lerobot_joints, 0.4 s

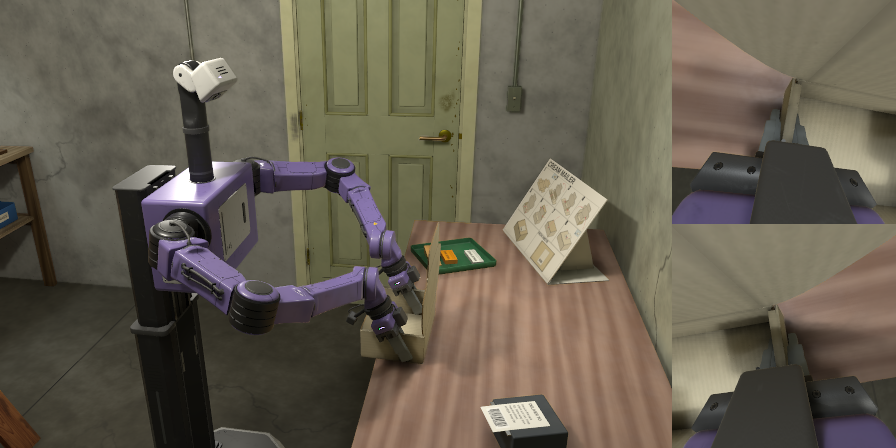R joints 78 37 84 97 -106 -80 96, 586 -124 844, 48 -2 -88, -4 -100 0, 14. L joints 87 32 74 94 -103 -71 91, 596 105 844, 48 -2 -88, -5 -100 0, 14. Torso joints 736. Base. Camera 720 -1456 1736, -20 90 -38, 98 21 -3
{"right_j1.pos": 78.4, "right_j2.pos": 36.8, "right_j3.pos": 83.5, "right_j4.pos": 97.2, "right_j5.pos": -106.2, "right_j6.pos": -79.9, "right_j7.pos": 95.9, "right_grip.pos": 15, "left_j1.pos": 86.7, "left_j2.pos": 32.3, "left_j3.pos": 73.7, "left_j4.pos": 93.8, "left_j5.pos": -103.1, "left_j6.pos": -70.9, "left_j7.pos": 91.2, "left_grip.pos": 15, "t1.pos": 736.2, "forward.pos": 0.0, "left.pos": 0.0, "turn_left.pos": 0.0}

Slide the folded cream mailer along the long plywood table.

{"right_j1.pos": 78.3, "right_j2.pos": 37.4, "right_j3.pos": 84.3, "right_j4.pos": 99.4, "right_j5.pos": -107.5, "right_j6.pos": -81.9, "right_j7.pos": 98.4, "right_grip.pos": 10, "left_j1.pos": 87.3, "left_j2.pos": 33.1, "left_j3.pos": 73.7, "left_j4.pos": 95.2, "left_j5.pos": -104.3, "left_j6.pos": -70.5, "left_j7.pos": 91.6, "left_grip.pos": 9, "t1.pos": 735.3, "forward.pos": 0.0, "left.pos": 0.0, "turn_left.pos": 0.0}
